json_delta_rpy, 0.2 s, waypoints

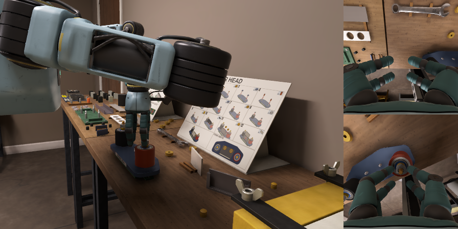R 312 -85 110, 0 0 -100, -48 -88 0, 26, tips 18 -21 131, 19 21 131, -19 20 131, -19 -20 131. L 423 261 205, 0 -1 -100, 2 -100 1, 24, tips 19 20 109, 19 -20 109, -19 -19 109, -19 20 109. Base. Camera 62 -745 334, 46 86 -21, 88 -47 3

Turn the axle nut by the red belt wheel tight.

{"right": {"position": {"x": -1.8, "y": -11.3, "z": -0.4}, "rotation": {"roll": 0.0, "pitch": 0.1, "yaw": 36.5}, "thumb": {"thumb_x": 0.0, "thumb_y": -0.3, "thumb_z": -0.1}, "index": {"index_x": 0.0, "index_y": -0.4, "index_z": -0.1}, "middle": {"middle_x": 0.0, "middle_y": -0.5, "middle_z": -0.4}, "ring": {"ring_x": 0.0, "ring_y": 0.5, "ring_z": -0.4}}, "left": {"position": {"x": 0.2, "y": 0.2, "z": -0.1}, "rotation": {"roll": 0.3, "pitch": -0.1, "yaw": -0.6}, "thumb": {"thumb_x": 0.0, "thumb_y": 0.3, "thumb_z": 0.0}, "index": {"index_x": 0.0, "index_y": -0.2, "index_z": -0.1}, "middle": {"middle_x": 0.0, "middle_y": -0.3, "middle_z": -0.9}, "ring": {"ring_x": 0.0, "ring_y": 0.2, "ring_z": -0.8}}, "base": {"forward": 0.1, "left": -0.3, "turn_left": 0.0}}
